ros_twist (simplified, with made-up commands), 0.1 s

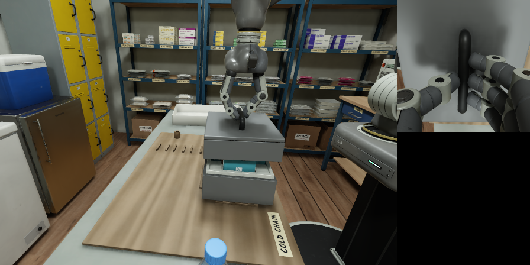R 474 -59 251, 1 3 -100, 99 -14 0, 7, tips 0 -16 175, 30 14 178, 0 14 178, -30 15 178. Base. Camera 620 499 418, -4 -92 -39, -100 4 2

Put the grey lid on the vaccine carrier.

twist: {linear: {x: -0.006, y: 0.000, z: -0.088}, angular: {x: 0.00, y: 0.00, z: 0.00}}
gripper: {position: 0.000}
thumb: {thumb_x: 0.000, thumb_y: 0.000, thumb_z: 0.000}
index: {index_x: 0.000, index_y: 0.000, index_z: 0.000}
middle: {middle_x: 0.000, middle_y: 0.000, middle_z: 0.000}
ring: {ring_x: 0.000, ring_y: 0.000, ring_z: 0.000}
cmd_vel: {linear: {x: 0.000, y: 0.000}, angular: {z: 0.00}}
